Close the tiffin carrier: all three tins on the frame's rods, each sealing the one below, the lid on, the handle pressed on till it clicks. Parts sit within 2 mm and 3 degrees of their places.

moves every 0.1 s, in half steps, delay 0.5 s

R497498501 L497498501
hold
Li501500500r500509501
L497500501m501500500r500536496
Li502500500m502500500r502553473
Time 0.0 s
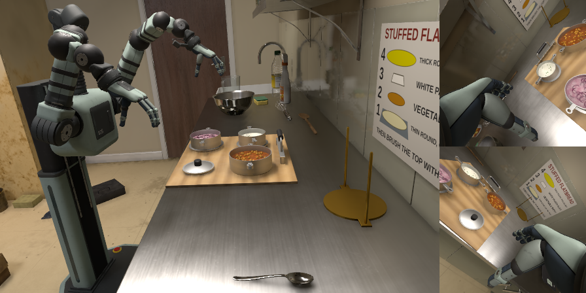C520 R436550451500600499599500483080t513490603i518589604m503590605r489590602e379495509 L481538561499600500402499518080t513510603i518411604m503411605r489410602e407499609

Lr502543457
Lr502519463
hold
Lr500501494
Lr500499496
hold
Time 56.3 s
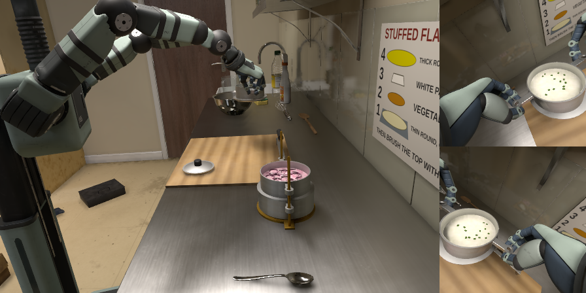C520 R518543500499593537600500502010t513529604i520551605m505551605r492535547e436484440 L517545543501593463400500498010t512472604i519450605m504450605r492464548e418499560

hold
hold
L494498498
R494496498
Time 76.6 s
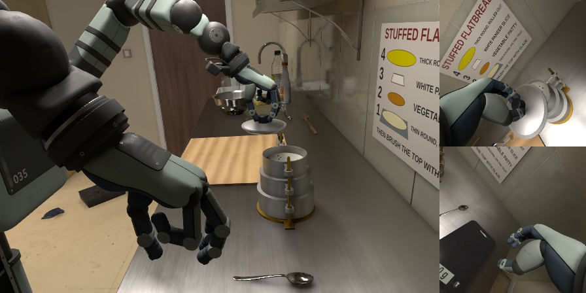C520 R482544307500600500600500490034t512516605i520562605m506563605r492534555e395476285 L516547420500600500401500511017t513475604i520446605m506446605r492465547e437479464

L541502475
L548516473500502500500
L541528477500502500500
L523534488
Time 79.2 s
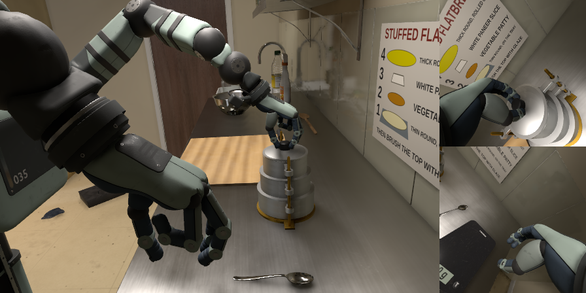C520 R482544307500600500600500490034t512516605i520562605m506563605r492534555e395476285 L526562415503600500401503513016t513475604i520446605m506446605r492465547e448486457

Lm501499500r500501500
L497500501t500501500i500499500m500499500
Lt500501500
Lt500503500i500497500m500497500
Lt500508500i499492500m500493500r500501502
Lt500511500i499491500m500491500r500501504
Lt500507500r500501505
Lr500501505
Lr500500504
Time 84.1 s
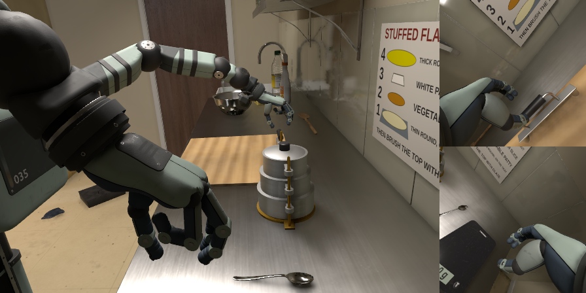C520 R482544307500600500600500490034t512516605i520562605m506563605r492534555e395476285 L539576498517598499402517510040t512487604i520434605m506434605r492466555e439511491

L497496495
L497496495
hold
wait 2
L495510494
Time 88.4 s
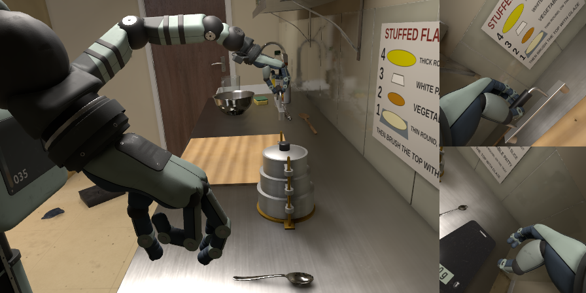C520 R482544307500600500600500490034t512516605i520562605m506563605r492534555e395476285 L536541480518598498402518509012t512473604i520448606m504448605r492465548e432492486

L481488393
L481492393500500500500
L483496394
L482498396
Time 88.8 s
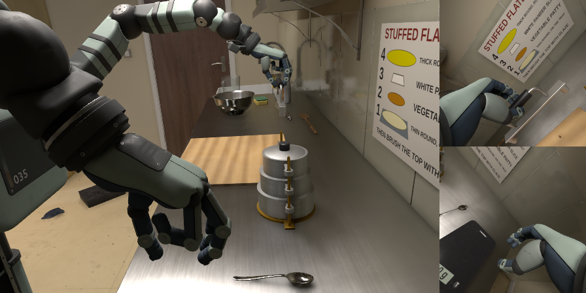C520 R482544307500600500600500490034t512516605i520562605m506563605r492534555e395476285 L532534459518598498402518509012t512473604i520448606m504448605r492464547e431485479

L482498402e521488448
L485500416e519492453
L487504433e517494459
L492510458
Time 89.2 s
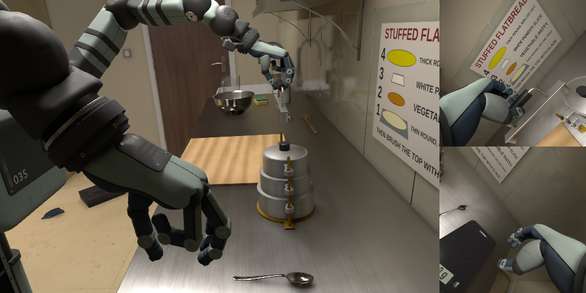C520 R482544307500600500600500490034t512516605i520562605m506563605r492534555e395476285 L529533436517598498402518509012t512473604i520448606m504448605r492464547e433479470

L495516477
L496512492
hold
Li498513495
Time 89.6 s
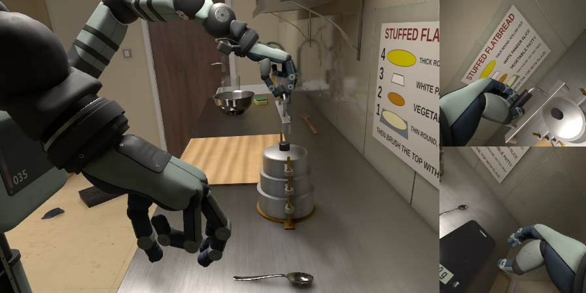C520 R482544307500600500600500490034t512516605i520562605m506563605r492534555e395476285 L526533418517598498402517509012t512473604i520448606m504448605r492464547e436477460

hold
hold
hold
L499500504
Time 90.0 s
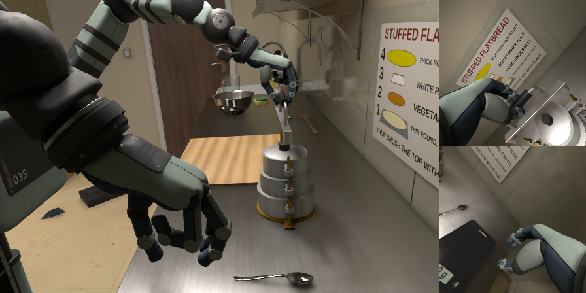C520 R482544307500600500600500490034t512516605i520562605m506563605r492534555e395476285 L526536415517598498402517509012t512473604i520448606m504448605r492464547e437477458

L498500506
hold
hold
hold
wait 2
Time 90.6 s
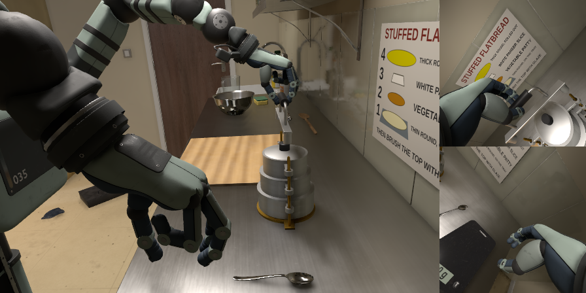C520 R482544307500600500600500490034t512516605i520562605m506563605r492534555e395476285 L526536415517598498402517509012t512473604i519448605m504448605r492464547e437477459

hold
L498514499499500496500
L496528499498502493500
L496532499497502495500t501479492m501510496
L498526499
L498522499499500497500
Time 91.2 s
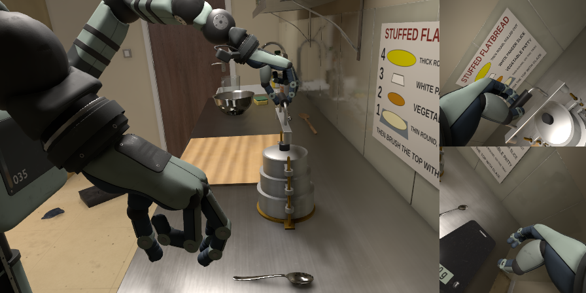C520 R482544307500600500600500490034t512516605i520562605m506563605r492534555e395476285 L526536415517598498402517509012t512473604i519448605m504448605r492464547e437477459

L497518501
L497516501
L497520501
L499526502t504480493
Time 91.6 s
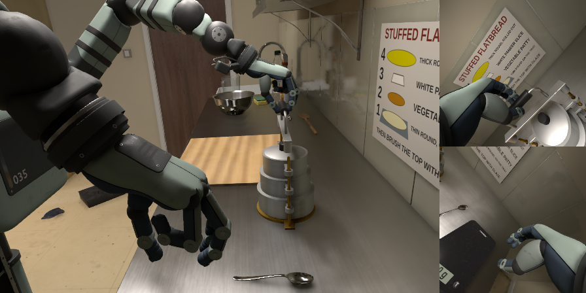C520 R482544307500600500600500490034t512516605i520562605m506563605r492534555e395476285 L526542415521598496403521510012t511473604i519449605m506448605r492464547e439479461

L499520502i500505499m499505498
Lt503492497i500504499
L495502503t502494498i500503499m499504499r500499500
Lt502497500i500502500m500502500
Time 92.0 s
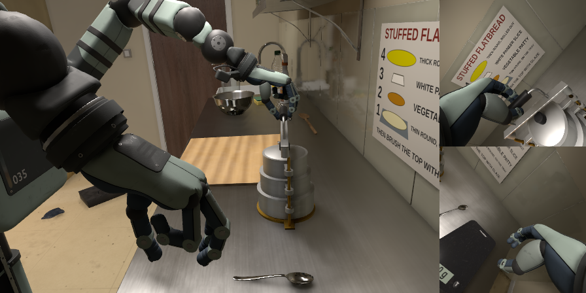C520 R481544307500600500600500490034t512516605i520562605m506563605r492534555e395476285 L526546414521598496403522510000t511462601i518456603m506454603r492464547e440480461

L497498501t501500500i500501500m500500501
L500496500t501502501i500500501
L500490500t501502501r500501501
L497482501t501502501m500499500r500501502
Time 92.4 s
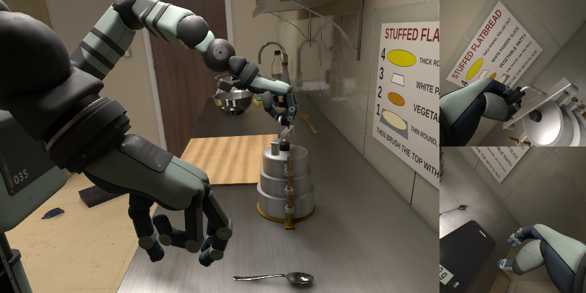C520 R482544307500600500600500490034t512516605i520562605m506563605r492534555e395476285 L526549415521598496403522510000t512462601i519456603m505455603r492464547e441481461

L496476501t500502501i500499500r500501503
L496476501502498501500m500499501r500501503
L497484501503494499500t500502501r500501503
L498494499503492499500
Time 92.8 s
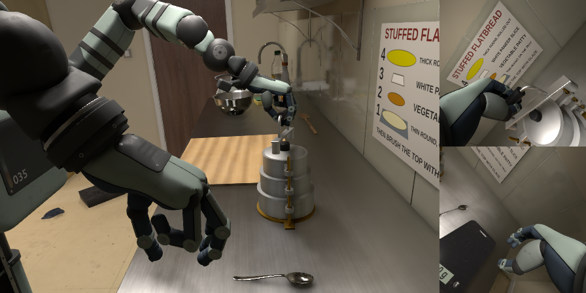C520 R482544307500600500600500490034t512516605i520562605m506563605r492534555e395476285 L526549414521598496403522510000t513465603i520454605m505455604r492464547e441481461

L498498499503490499500r500501502
L497498501503490499500i500501500
L497498501504490499500r500500502
L496498501504490499500
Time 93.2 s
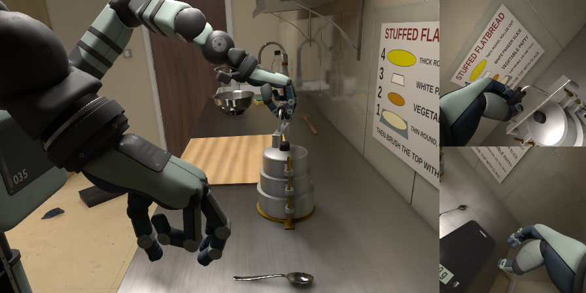C520 R482544307500600500600500490034t512516605i520562605m506563605r492534555e395476285 L526544415522598497403522508001t513468604i520453605m505454605r492465551e440479460

L496498501503490499500
L497498501503490499500
L497498501504490499500
L498500499504490499500
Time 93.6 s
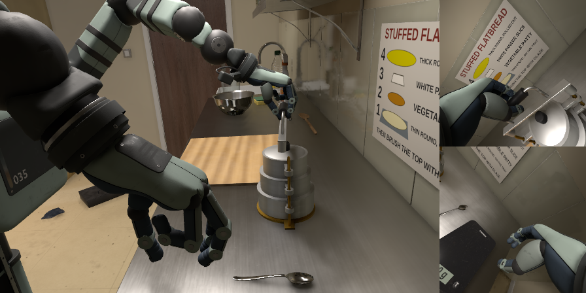C520 R482544307500600500600500490034t512516605i520562605m506563605r492534555e395476285 L526545415522598501402522502003t513469604i520454605m505454605r492466553e440478456

L498500499503490499500
L497498501503490499500
L497498501503490499500
L497498501503490499500
